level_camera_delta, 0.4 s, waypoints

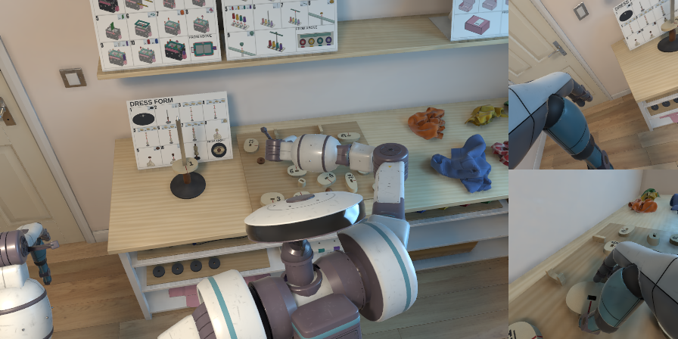R 138 1319 1369, -24 82 52, 89 -2 45, 44, tips 21 12 153, 22 99 155, 9 53 89. L -582 1045 634, 0 100 0, 38 0 -92, 119, tips 22 14 152, 30 -130 154, 6 -130 154. Base. Camera 2150, 1 73 68, 100 -1 0

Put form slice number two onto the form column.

R500497500500501501485t501516499i502485498m500500493 L500500500500500500500 B500500500
